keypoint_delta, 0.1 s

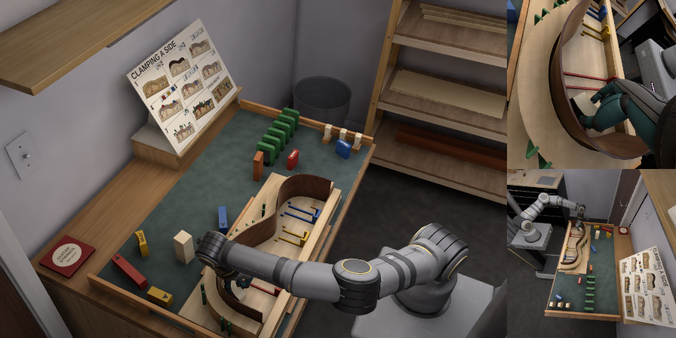R -40 1038 636, -25 96 -10, 90 27 35, 11, tips 12 23 104, 14 57 105, 6 37 53. Base. Camera 1105, 0 69 72, 100 -1 0

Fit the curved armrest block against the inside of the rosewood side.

R499502500510502503490496495t501514496i502485496m500500500 B500500500
